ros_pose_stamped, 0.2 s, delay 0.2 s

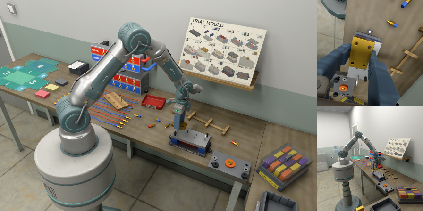R 541 -215 139, 6 1 -100, 97 24 6, 48. Camera -377 -811 1059, 62 51 -60, 65 -76 2
pose: {position: {x: 0.5407, y: -0.2152, z: 0.1392}, orientation: {x: 0.616, y: 0.787, z: 0.020, w: 0.021}}
gripper: {position: 0.0479}

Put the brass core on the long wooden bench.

pose: {position: {x: 0.4985, y: -0.1295, z: 0.1327}, orientation: {x: 0.616, y: 0.788, z: 0.019, w: 0.016}}
gripper: {position: 0.0392}
